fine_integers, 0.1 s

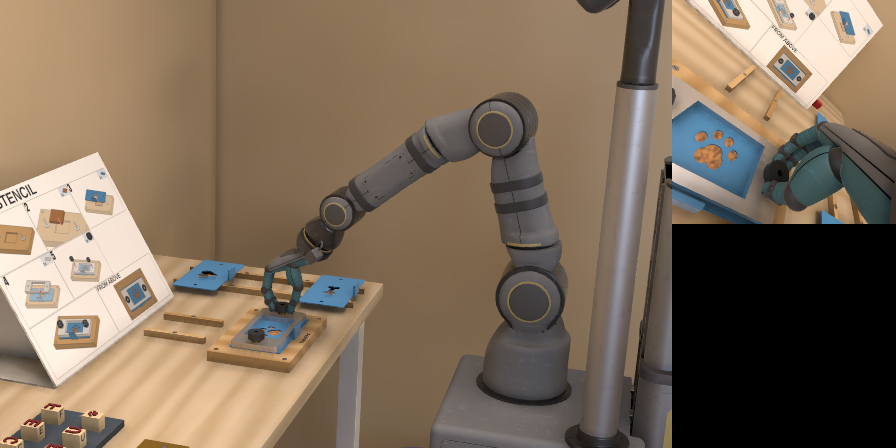R 486 -67 894, -1 1 -100, 97 -23 -1, 19, tips 13 23 104, 20 55 105, 5 54 105. Base. Camera -50 1587 1549, 25 -93 -28, -96 -27 4
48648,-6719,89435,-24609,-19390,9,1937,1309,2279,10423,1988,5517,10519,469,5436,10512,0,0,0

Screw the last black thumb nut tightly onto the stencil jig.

48685,-6725,89406,-26962,-15945,-28,491,1461,4228,9724,1886,4467,10169,469,4331,10060,7,-7,0
